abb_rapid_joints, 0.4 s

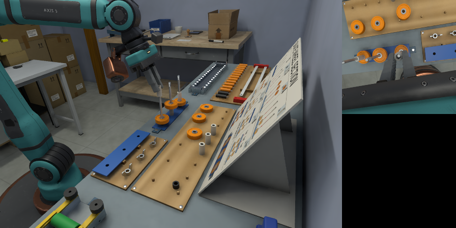R joints -20 -17 114 -8 62 -160, 537 145 137, 38 1 -92, 4 -100 0, 15. Camera 869 -404 397, -41 77 -49, 90 43 -6
MoveAbsJ [-19.9,-17.4,114.2,-7.6,61.9,-160.0], vmax, fine, tool0;
g_MoveTo 14.7;

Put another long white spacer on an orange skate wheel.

MoveAbsJ [-19.9,-16.7,120.9,-8.2,54.6,-158.8], vmax, fine, tool0;
g_MoveTo 7.6;
